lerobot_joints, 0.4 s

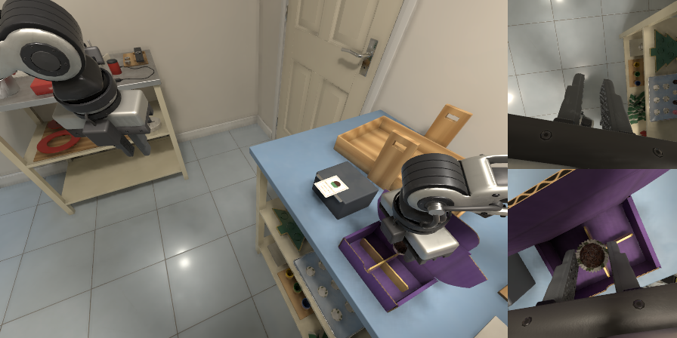R joints 96 54 -118 127 -110 85 -30, 348 -260 99, 8 -30 -95, -96 -28 0, 34. L joints 128 62 -122 125 88 -76 71, 413 260 245, 31 6 -95, 19 -98 0, 20. Torso joints 475. Base. Camera 121 9 510, 70 8 -71, 11 -99 0
{"right_j1.pos": 96.5, "right_j2.pos": 53.8, "right_j3.pos": -117.9, "right_j4.pos": 127.4, "right_j5.pos": -110.3, "right_j6.pos": 85.3, "right_j7.pos": -29.8, "right_grip.pos": 31, "left_j1.pos": 128.5, "left_j2.pos": 62.2, "left_j3.pos": -122.5, "left_j4.pos": 125.3, "left_j5.pos": 88.0, "left_j6.pos": -76.1, "left_j7.pos": 71.4, "left_grip.pos": 18, "t1.pos": 475.1, "forward.pos": 0.0, "left.pos": 0.0, "turn_left.pos": 0.0}

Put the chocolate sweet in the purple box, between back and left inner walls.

{"right_j1.pos": 94.0, "right_j2.pos": 50.2, "right_j3.pos": -119.2, "right_j4.pos": 121.8, "right_j5.pos": -115.6, "right_j6.pos": 79.5, "right_j7.pos": -43.0, "right_grip.pos": 29, "left_j1.pos": 128.5, "left_j2.pos": 62.2, "left_j3.pos": -122.5, "left_j4.pos": 125.3, "left_j5.pos": 88.0, "left_j6.pos": -76.1, "left_j7.pos": 71.4, "left_grip.pos": 18, "t1.pos": 475.3, "forward.pos": 0.0, "left.pos": 0.0, "turn_left.pos": 0.0}
